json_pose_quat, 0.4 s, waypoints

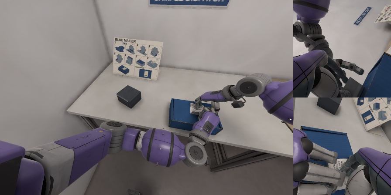R 484 -219 961, -11 -16 -98, 62 76 -20, 63, tips 15 7 125, 21 85 125, 4 87 125, -12 87 122. L 450 -199 979, 87 -6 -50, -39 54 -74, 14, tips 15 -32 125, 24 -61 125, 6 -61 125, -10 -40 66. Base. Head 12 47. Camera 131 17 1381, 67 14 -73, 21 -98 0
{"right": {"position": [0.484, -0.219, 0.961], "rotation": [0.024, -0.335, -0.937, 0.096], "gripper": 0.063, "thumb": [0.015, 0.007, 0.125], "index": [0.021, 0.085, 0.125], "middle": [0.004, 0.087, 0.125], "ring": [-0.012, 0.087, 0.122]}, "left": {"position": [0.450, -0.199, 0.979], "rotation": [0.428, -0.400, 0.767, -0.261], "gripper": 0.014, "thumb": [0.015, -0.032, 0.125], "index": [0.024, -0.061, 0.125], "middle": [0.006, -0.061, 0.125], "ring": [-0.010, -0.040, 0.066]}, "base": [0.000, 0.000, 0.000], "head": [0.211, 0.822]}

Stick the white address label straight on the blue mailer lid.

{"right": {"position": [0.479, -0.223, 0.948], "rotation": [0.032, -0.332, -0.936, 0.116], "gripper": 0.066, "thumb": [0.015, 0.007, 0.124], "index": [0.023, 0.091, 0.126], "middle": [0.004, 0.086, 0.126]}, "left": {"position": [0.451, -0.200, 0.979], "gripper": 0.004, "thumb": [0.016, -0.041, 0.122], "index": [0.023, -0.058, 0.124], "middle": [0.006, -0.058, 0.124], "ring": [-0.010, -0.040, 0.064]}}
